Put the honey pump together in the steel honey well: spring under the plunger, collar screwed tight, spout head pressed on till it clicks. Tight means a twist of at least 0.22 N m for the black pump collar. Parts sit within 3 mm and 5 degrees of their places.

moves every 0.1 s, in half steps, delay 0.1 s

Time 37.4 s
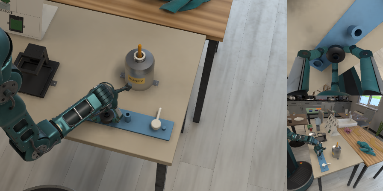C557 R471871471500600500497500400048t500469653i530517653m472516652e424802408

R506410510500492500500
R513400518500486500500
R519400527499478502500
R529402539499470502500
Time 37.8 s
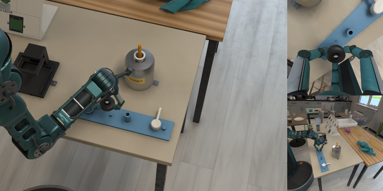C557 R472853473501600500503500400047t500470652i529517652m473516652e425802409

R536408550499468502500
R542416560499466502500
R547426568500464500500
R551440572500464500500
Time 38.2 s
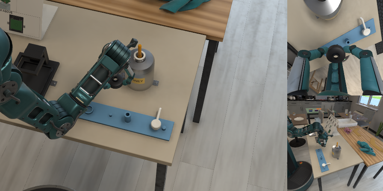C557 R481831485500600500530500404047t500470652i529517652m473516652e440798423

R554452576499464502500
R553466578500466500500
R549478573500470500500
R539490556500478500500
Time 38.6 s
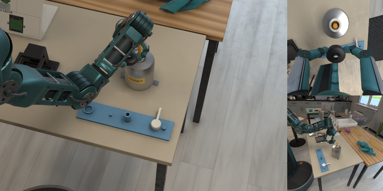C557 R493822501500600499554500416047t500470652i529517652m473516652e456785440

R527496538503486499500
R512498516503492499500
R503498504
hold
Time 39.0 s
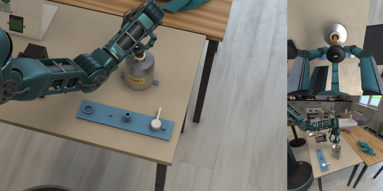C557 R498821508500600500562500421047t500470652i529517652m473516652e463775448

hold
hold
hold
R503502499
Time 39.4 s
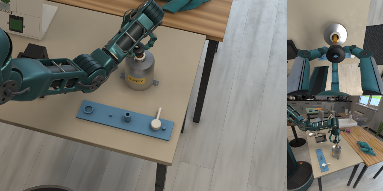C557 R498821508500600500562500421047t500470652i529517652m473516652e463775448

hold
hold
hold
R504500514
R509500528
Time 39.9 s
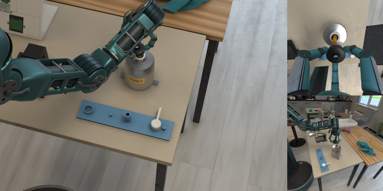C557 R498821508500600500562500421047t500470652i529517652m473516652e463775448

R511506534
R510514531
R505522519
R502524505
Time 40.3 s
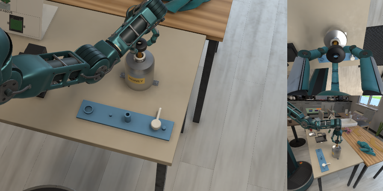C557 R500822514500600500562500421047t500470652i529517652m473516652e466769453

R500520500
R501514498
hold
R500502500
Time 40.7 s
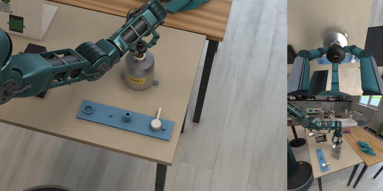C557 R500827516500600500562500421047t500470652i529517652m473516652e466768453

hold
hold
hold
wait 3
R498498499
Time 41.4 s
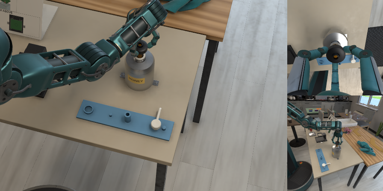C557 R500827516500600500562500421047t500470652i529517652m473516652e466768453

hold
hold
hold
R501514498
R501526498
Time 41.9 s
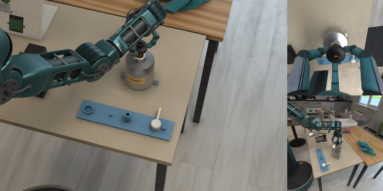C557 R500827515500600500562500421047t500470652i529517652m473516652e466769453

R501534498
R501536498
R500530500
R502520501
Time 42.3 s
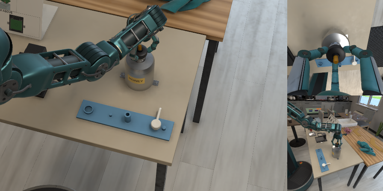C557 R500834515500600500562500421047t500470652i529517652m473516652e466768453

R500514500
R500512500500504500500
R500508500500516500500
R501502498500530500500
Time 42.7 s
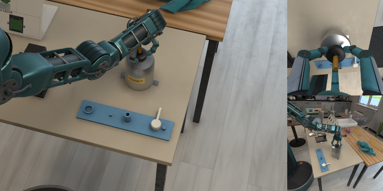C557 R500837515500600500561500421046t500470652i529517652m473516652e467767454

R501502498500538500500
R501502498500540500500
R501502498500540500500
R501504498500540500500
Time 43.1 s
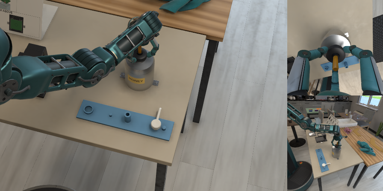C557 R500838515500600500539500408047t500470652i529517652m473516652e463774451

R501504498500538500500
R501502498500538500500
R501502498498538499500
R501502498498536499500
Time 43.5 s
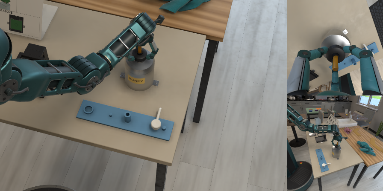C557 R500838516500600501514501401047t500470652i529517652m473516652e459778448

R501502498500524500500
hold
hold
R501502498500502500500t500509497i490493496m510495497
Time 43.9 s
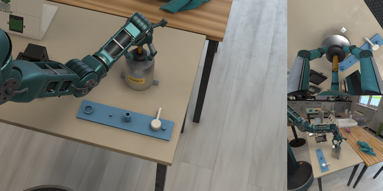C557 R500838516500600500493500400047t500470652i529517652m473516652e457780447

Rt500503499i496498499m504498499
Rt500499500i501500500m499500500
R501502498498498499500t500499500
Rt500498500i502501500m498501500
